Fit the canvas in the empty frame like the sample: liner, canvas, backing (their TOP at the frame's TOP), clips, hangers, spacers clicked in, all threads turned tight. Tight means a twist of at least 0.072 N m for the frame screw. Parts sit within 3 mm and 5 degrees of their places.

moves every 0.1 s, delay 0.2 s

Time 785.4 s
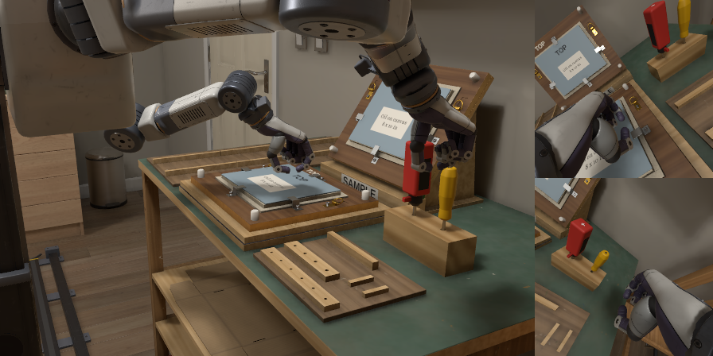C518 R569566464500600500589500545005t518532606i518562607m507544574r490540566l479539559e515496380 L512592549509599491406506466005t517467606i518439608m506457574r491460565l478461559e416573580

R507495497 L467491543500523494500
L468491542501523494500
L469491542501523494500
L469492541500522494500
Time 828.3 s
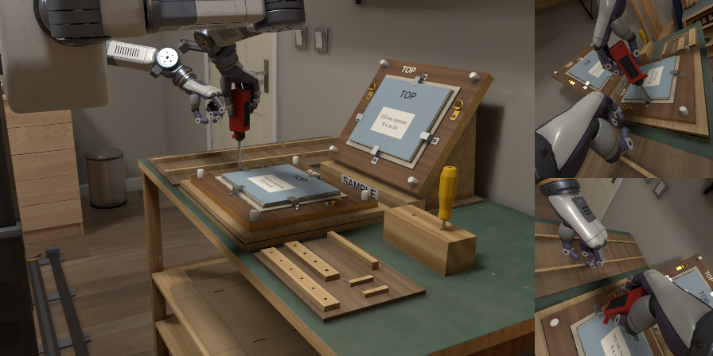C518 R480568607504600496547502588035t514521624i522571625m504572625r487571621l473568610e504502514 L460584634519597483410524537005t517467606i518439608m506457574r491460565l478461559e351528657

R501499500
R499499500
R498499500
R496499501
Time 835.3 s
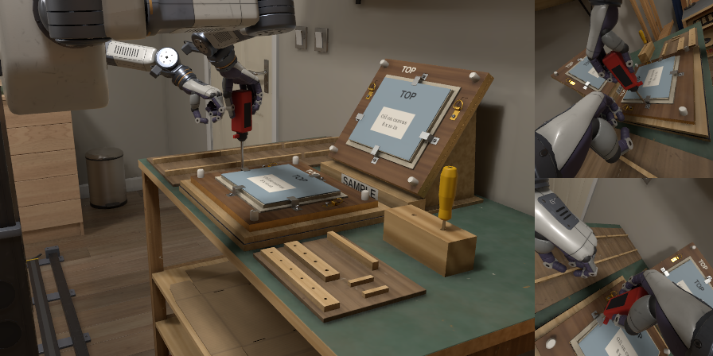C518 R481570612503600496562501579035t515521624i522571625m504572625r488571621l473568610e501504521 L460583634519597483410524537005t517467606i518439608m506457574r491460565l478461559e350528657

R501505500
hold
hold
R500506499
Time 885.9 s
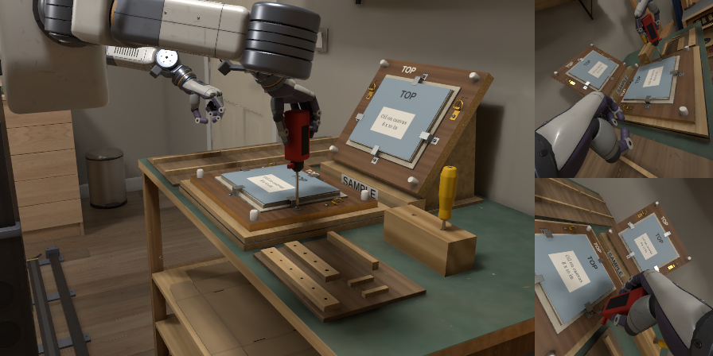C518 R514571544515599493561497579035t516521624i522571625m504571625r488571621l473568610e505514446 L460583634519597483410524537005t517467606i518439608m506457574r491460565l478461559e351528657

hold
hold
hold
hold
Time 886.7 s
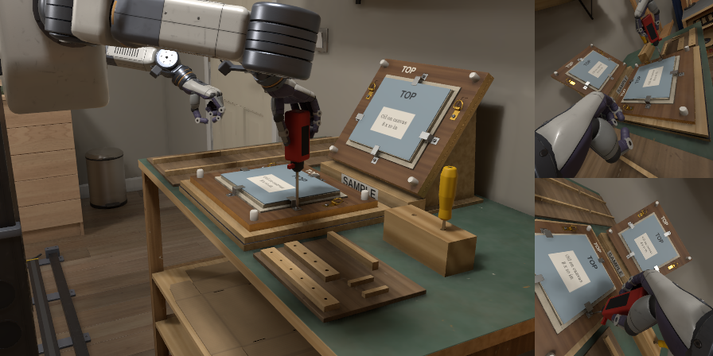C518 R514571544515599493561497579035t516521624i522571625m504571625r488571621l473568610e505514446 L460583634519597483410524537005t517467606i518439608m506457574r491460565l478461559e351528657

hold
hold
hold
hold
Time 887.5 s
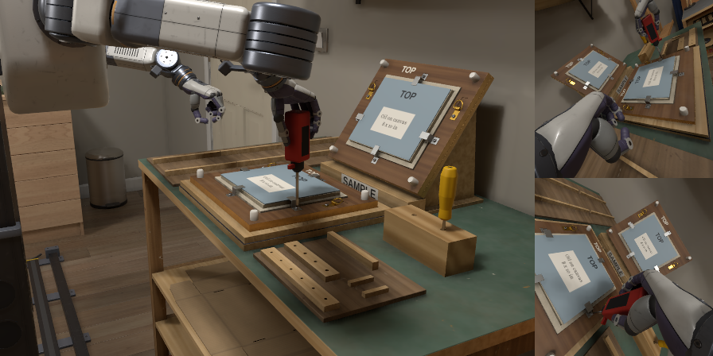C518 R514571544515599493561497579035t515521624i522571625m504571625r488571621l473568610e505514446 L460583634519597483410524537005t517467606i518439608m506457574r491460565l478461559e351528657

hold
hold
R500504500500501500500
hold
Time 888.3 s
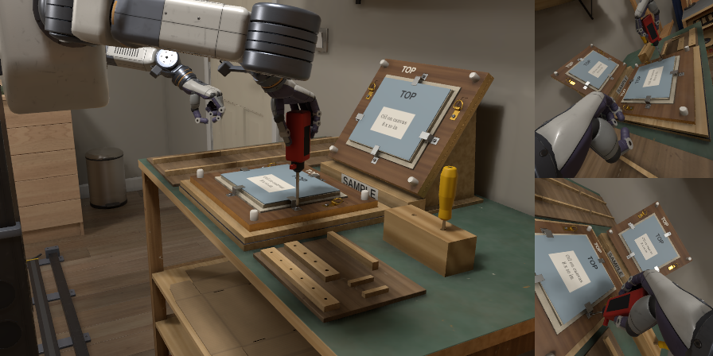C518 R514571545515599493561496579035t510520624i522569624m504572625r488574621l473568610e505514446 L460583634519597483410524537005t517467606i518439608m506457574r491460565l478461559e351528657

hold
Rt513549479i499478493
hold
Rt515549479r499490498
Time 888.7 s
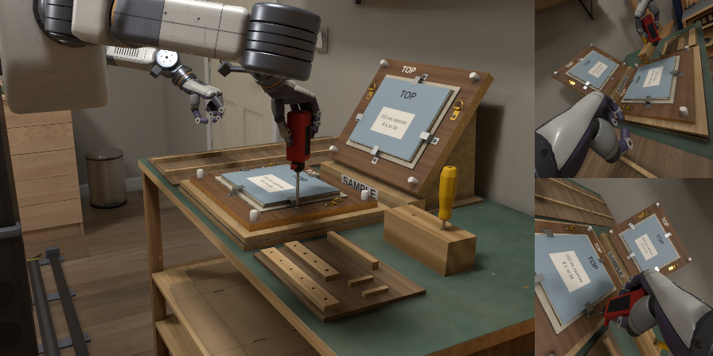C518 R514571545516599493560496580035t508520624i521569624m504572625r488575621l473568610e505514446 L460583634519597483410524537005t517467606i518439608m506457574r491460565l478461559e351528657

hold
Rt516549479
hold
Rt516549478
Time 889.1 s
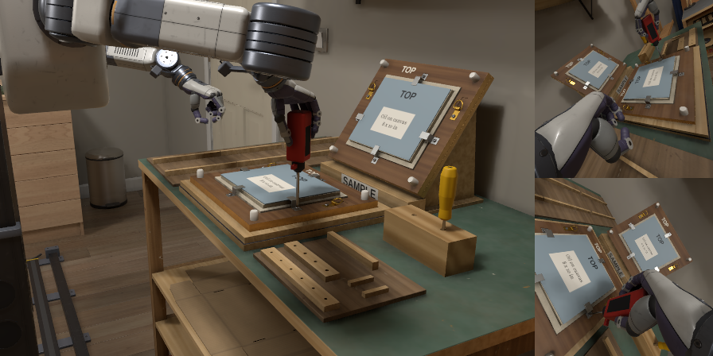C518 R514571545516599493560496580035t509520624i521569625m504572625r488575621l473568610e505514446 L460583634519597483410524537005t517467606i518439608m506457574r491460565l478461559e351528657

hold
hold
R500502499500498500500t516549478
R500500498500494500500
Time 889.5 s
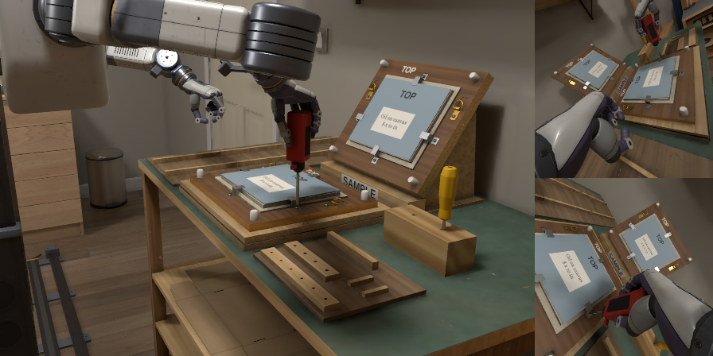C518 R514571544516599493560496580035t510520624i521569625m504572625r487574621l473568610e505514446 L460583634519597483410524537005t517467606i518439608m506457574r491460565l478461559e351528657

R499498498500490500500t516550477r500490498
R499496498500486500500
R498496498501483500500t510548477i499475491r500492498e495489487
R499495498501482500500t505546478i499472490r500493498e495488488
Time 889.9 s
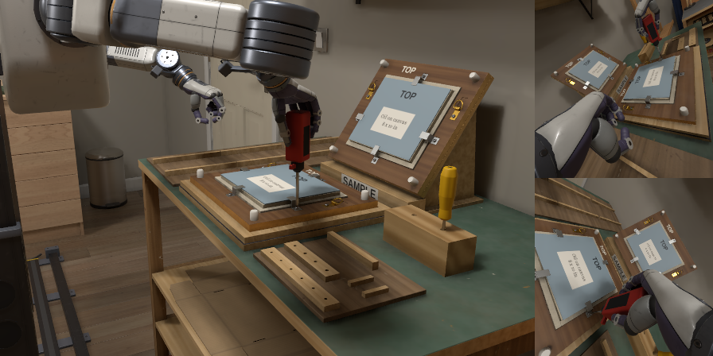C518 R514571544516599494550497587035t519521624i521572625m504572625r487571621l473568610e504513444 L461584634519597483410524537005t517467606i518439608m506457574r491460565l478461559e351528657

R498495498501482500500t502545479
R499495499501483499500t498544480
R499498498500484500500
R500499498500484500500t494543480i502470490r501496500
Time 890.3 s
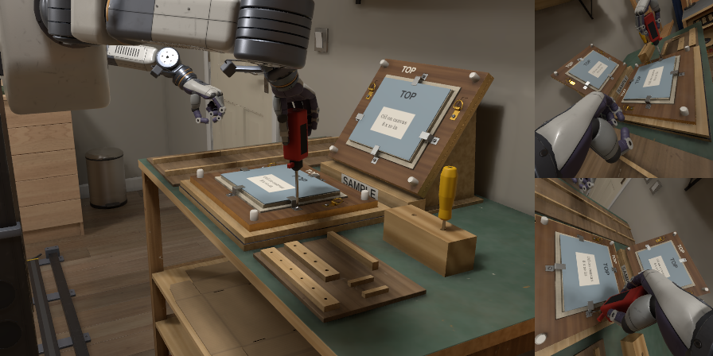C518 R513570543517599499525497597032t528524624i518574625m503570624r487566620l473568610e502510439 L461583634519597483410524537005t517467606i518439608m506457574r491460565l478461559e350528657

R500499498500484500500t493543480
R500499498500485500500
R499498498500488500500t492543480m501488496r501495499
R499497499500491500500
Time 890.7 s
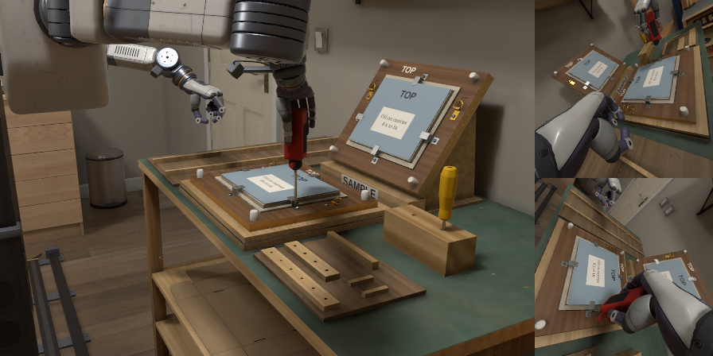C518 R514569543517599503502497600033t526524624i519574625m503570625r487566621l473568610e501508437 L460583634519597483410524537005t517467606i518439608m506457574r491460565l478461559e350528657

R499497500500495500500t492544480r501494498
R500498500500497500500
Rt493544480
hold
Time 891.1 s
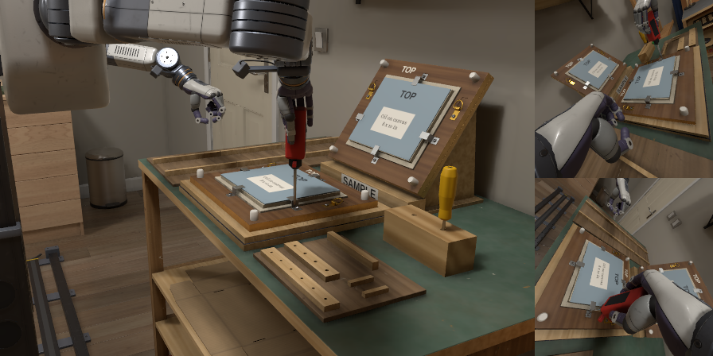C518 R513569542516599505491497600034t522523624i519573625m503571625r488568621l473568610e501507436 L460583634519597483410524537005t517467606i518439608m506457574r491460565l478461559e350528657

Rt494545479
hold
hold
R501489499i501473491r501491497
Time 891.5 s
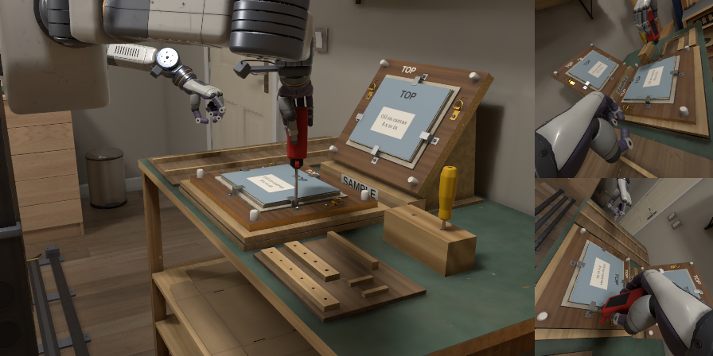C518 R513569542516599505490497599035t517522624i520572625m504571625r488570621l473568610e501507436 L460583634519597483410524537005t517467606i518439608m506457574r491460565l478461559e350528657

R506480497500501500500
R520477492500509500500
R536481487500519500500i499475491r500491497e496491494
R550488482499528500500e497492495
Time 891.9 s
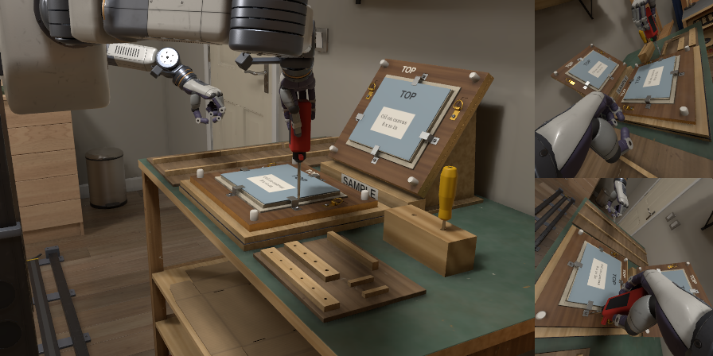C518 R514565542516599505490497599035t514521624i522571625m504572625r488572621l473568610e500506435 L460583634519597483410524537005t517467606i518439608m506457574r491460565l478461559e350528657

R559495479499534500500e499494498
R563499478499538500500
R564499478499539499500t503547480r500491498
R564499478499539499500
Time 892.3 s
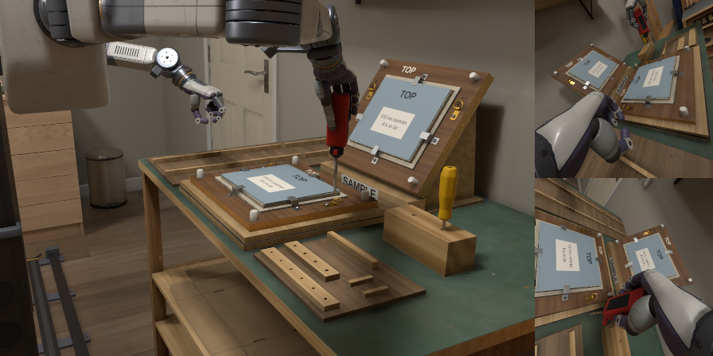C518 R537560533515599497533498594035t512521624i522571625m504572625r488573621l473568610e499503433 L460584634519597483410524537005t517467606i518439608m506457574r491460565l478461559e351528657

R563499479499538500500
R559501480499536500500t504547479
R551502483499531499500e512499525
R531504490500519499500
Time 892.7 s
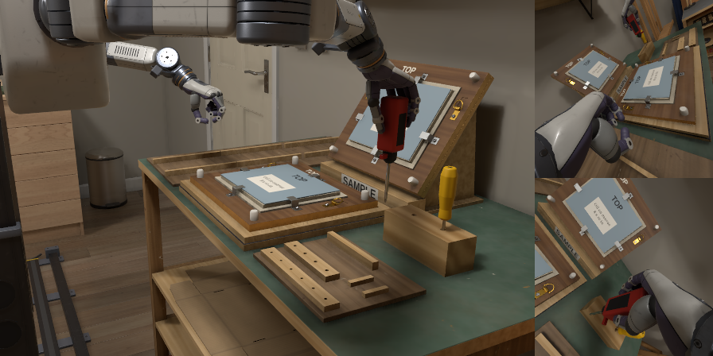C518 R563560524510599488578499562035t512521624i522570625m504572625r488573621l473568610e502503439 L460583634519597483410524537005t517467606i518439608m506457574r491460565l478461559e351528657

R512506496500508499500
R500507499t505547479m500486495
R499504500
hold
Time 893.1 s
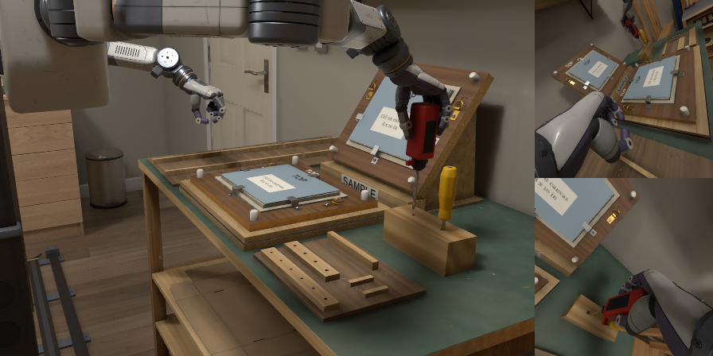C518 R575563520507599486591499542035t513521624i522570625m504572625r488573621l473568610e505504446 L461584634519597483410524537005t517467606i518439608m506457574r491460565l478461559e351528657

Rt506547479
hold
hold
hold
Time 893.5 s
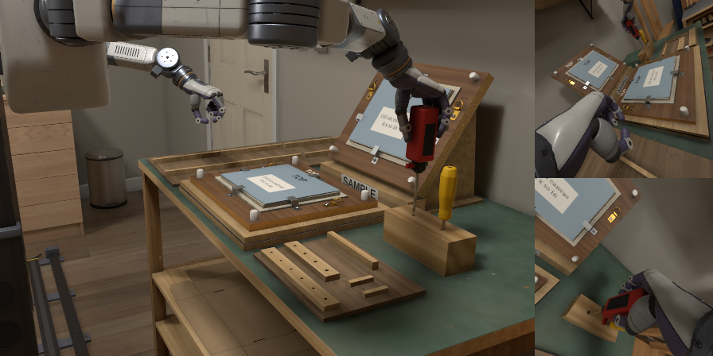C518 R575564520508599486591499542035t514521624i522571625m504572625r488572621l473568610e505504446 L461584634519597483410524537005t517467606i518439608m506457574r491460565l478461559e351528657

hold
R499501502500500499500
R499504503500499498500
R498505502
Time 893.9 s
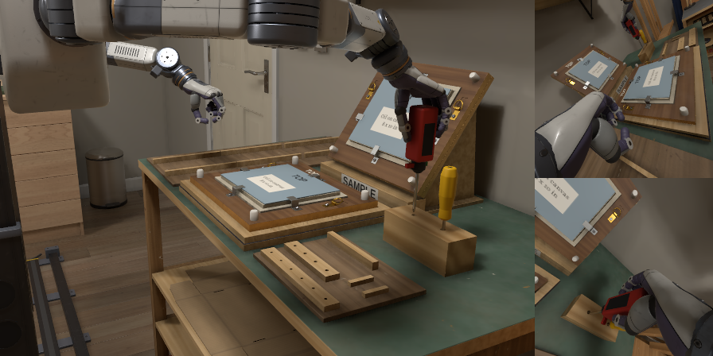C518 R574564520508599486591499542035t515521624i522571625m504572625r488572621l473568610e505504446 L460583634519597483410524537005t517467606i518439608m506457574r491460565l478461559e351528657

R499504500500500499500
R500503500
R500503500
R500502500
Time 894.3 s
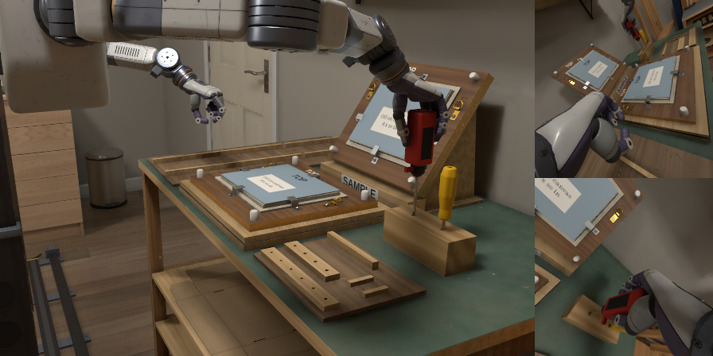C518 R574566521510599486590497543035t515521624i522571625m504572625r488572621l473568610e505505446 L460583634519597483410524537005t517467606i518439608m506457574r491460565l478461559e351528657

hold
Rt506548479i498475491
hold
hold
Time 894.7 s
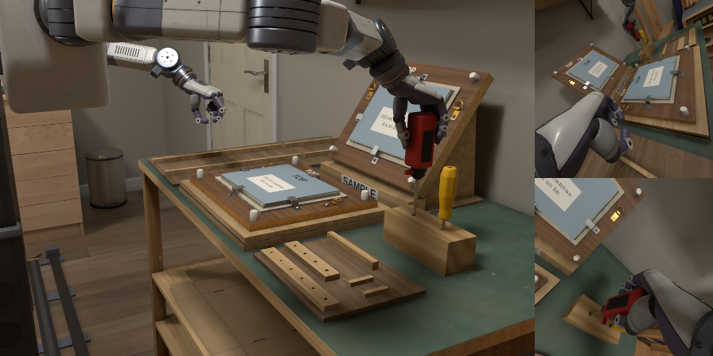C518 R574567521510599486590497543035t515521624i522571625m504572625r488572621l473568610e505506446 L460584634519597483410524537005t517467606i518439608m506457574r491460565l478461559e351528657

hold
R500504500
R500510500
R499516500t502547478r501493498
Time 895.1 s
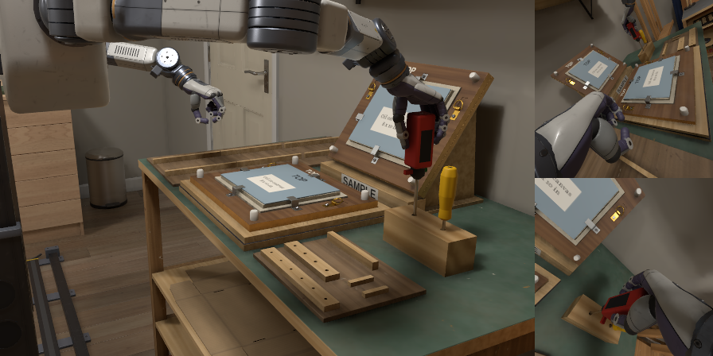C518 R574567521510599486590497543035t517521625i521571625m504571625r487570621l473568610e505506446 L460583634519597483410524537005t517467606i518439608m506457574r491460565l478461559e351528657

R500519501
R500520501
R500516500
R500511500e500502501
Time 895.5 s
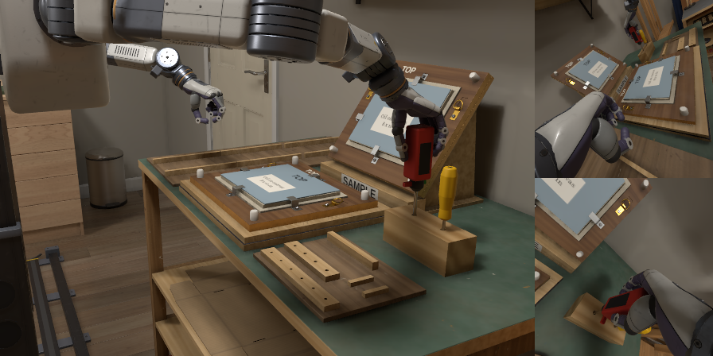C518 R574575521510599486590497543035t517521624i521571625m504571625r488570620l473568610e506509447 L460583634519597483410524537005t517467606i518439608m506457574r491460565l478461559e351528657

R500507500e501499502
R499504500
R499504500t501547479r500493499
R500504500
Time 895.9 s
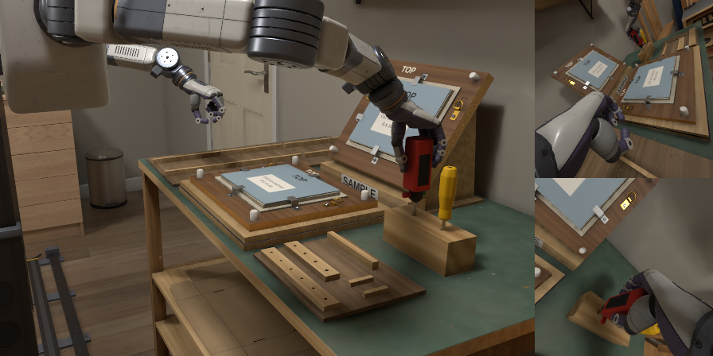C518 R574580521510599486590497543035t517521624i521571625m504571625r488570620l473568610e506510448 L460584634519597483410524537005t517467606i518439608m506457574r491460565l478461559e351528657

R500504500
hold
hold
R500501500t499537487i500480494m501490497r501494499
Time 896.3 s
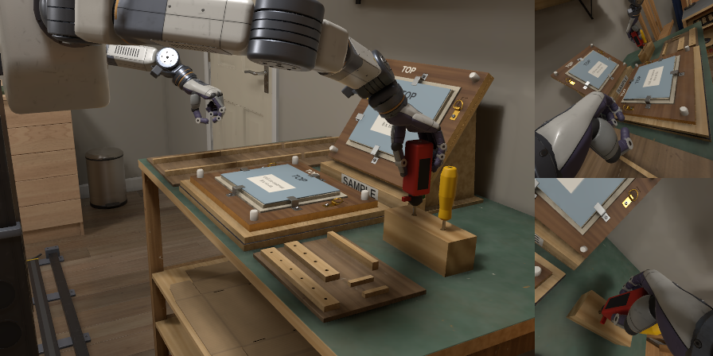C518 R574581521510599486590497543035t517521624i521571625m504571625r487571621l473568610e506511448 L460583634519597483410524537005t517467606i518439608m506457574r491460565l478461559e351528657

Rt499513498i500493499m500496499r500498500
Rt500499500i500501500m500501500r500501500l500501500
Rt500497500i500503500m500503500r500503500l500504500
Rt500496499i500505500m500505500r500505500l500506500
Rt499484499i500517500m500517500r500516500l500518500
